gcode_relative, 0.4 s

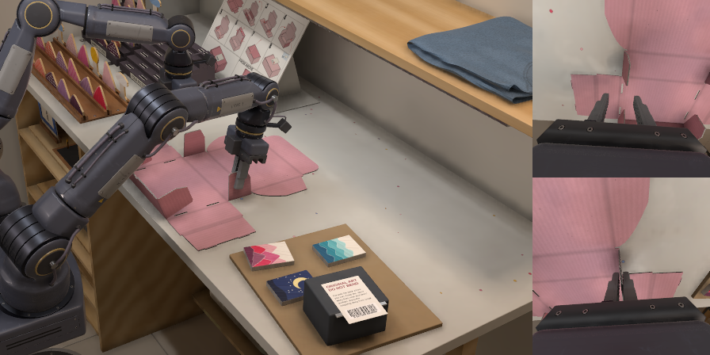R 556 -121 45, -24 0 -97, -1 -100 0, 6. L 520 110 108, -8 0 -100, -1 -100 0, 44. Base. Camera -262 -1525 1043, 46 72 -52, 85 -53 2

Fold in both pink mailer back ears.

T1 G91 G1 X-0.1 Y0.1 Z-0.3 A0.0 B-0.5 C0.0 S1.5
T2 G91 G1 X-0.3 Y-0.3 Z-0.3
